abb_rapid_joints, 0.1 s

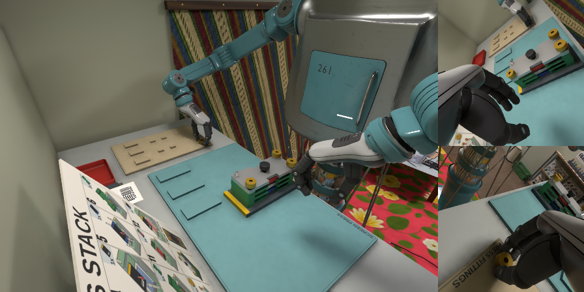R joints 31 57 -36 91 97 -82 -90, 381 -320 24, 0 0 -100, -26 97 0, 18, tips 15 30 124, 24 63 126, 6 63 125. L joints 35 43 -27 120 73 -83 -23, 414 171 152, 0 0 -100, -34 94 0, 33, tips 15 -23 125, 24 -71 126, 7 -71 125. Torso joints 321. Base. Camera 752 323 443, -49 -70 -52, -82 57 0
T_ROB_R: MoveAbsJ [30.5,56.8,-35.9,90.5,96.8,-82.3,-90.4], vmax, fine, tool0;
T_ROB_R: g_MoveTo 18.5;
T_ROB_R: Set_thumb [15.0,29.8,124.4];
T_ROB_R: Set_index [24.1,63.4,126.0];
T_ROB_R: Set_middle [5.8,63.1,125.2];
T_ROB_L: MoveAbsJ [35.5,42.8,-26.6,119.9,72.7,-83.4,-22.7], vmax, fine, tool0;
T_ROB_L: g_MoveTo 32.8;
T_ROB_L: Set_thumb [15.4,-23.1,124.5];
T_ROB_L: Set_index [23.9,-70.9,125.9];
T_ROB_L: Set_middle [6.6,-70.8,125.4];
Set_torso [321.0];
Set_base [0.0,0.0,0.0];

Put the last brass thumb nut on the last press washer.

T_ROB_R: g_MoveTo 3.5;
T_ROB_R: Set_thumb [16.1,40.2,121.7];
T_ROB_R: Set_index [23.1,56.7,124.2];
T_ROB_R: Set_middle [5.7,59.7,124.0];
T_ROB_L: Set_thumb [15.4,-23.2,124.5];
T_ROB_L: Set_index [23.8,-71.6,125.9];
T_ROB_L: Set_middle [6.6,-70.6,125.3];
